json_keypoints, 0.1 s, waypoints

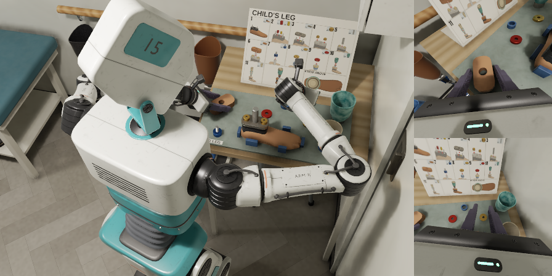R 584 -249 205, 70 0 -71, 0 -100 0, 32. L 545 67 34, 64 -34 -68, -47 -88 -1, 68. Base. Camera -400 -527 1285, 49 35 -80, 51 -86 -7
{"right": {"points": [500.1, -248.9, 290.1, 584.5, -223.3, 204.7, 584.5, -275.3, 205.0]}, "left": {"points": [468.0, 108.5, 115.9, 524.6, 28.7, 33.7, 566.1, 105.9, 34.2]}, "base": [0.0, 0.0, 0.000]}

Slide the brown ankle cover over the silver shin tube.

{"right": {"points": [500.9, -248.7, 290.9, 585.3, -223.1, 205.6, 585.4, -275.0, 205.8]}, "left": {"points": [468.0, 108.5, 115.9, 528.6, 36.2, 33.8, 562.1, 98.4, 34.2]}, "base": [0.0, 0.0, -0.001]}
